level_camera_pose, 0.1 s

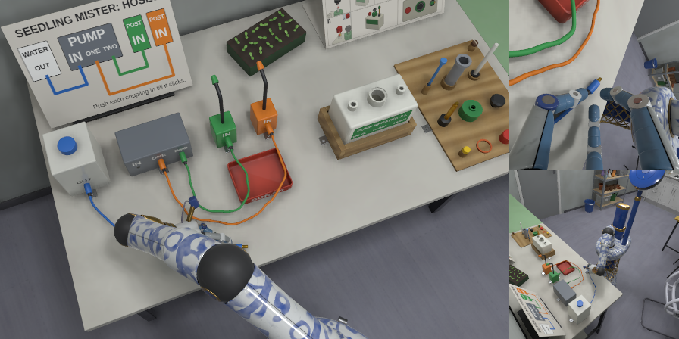R -60 1199 323, 76 65 5, 38 -38 -84, 22, tips 0 -19 147, 17 9 147, -16 9 146. Base. Camera 1242, 2 91 40, 100 -2 0
R485800331576565505538462416022t500500500i500500500m500500500 B500500500

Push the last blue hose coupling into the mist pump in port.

R486801331576565505538462416022
